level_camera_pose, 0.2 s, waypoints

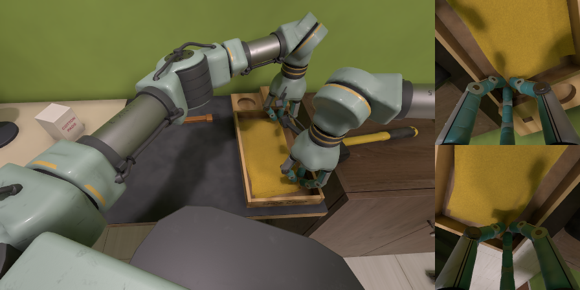R 197 448 266, -1 100 0, 100 1 6, 9, tips 0 -13 146, 11 6 146, -11 6 146. L 186 448 478, -1 100 0, -100 -1 -6, 8, tips 0 12 146, 10 -6 146, -11 -6 146. Base. Head 19 50. Camera 1286, 0 77 63, 100 0 0
R549612316499600500600501506009t500500500i500500500m500500500 L546612369499600500400499494008t500500500i500500500m500500500 B500500500 E500500

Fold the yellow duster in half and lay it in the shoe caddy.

R550611317499600500600501506014t500498500i502501500m498501500 L547611369499600500400499494014t500502500i503499500m498499500
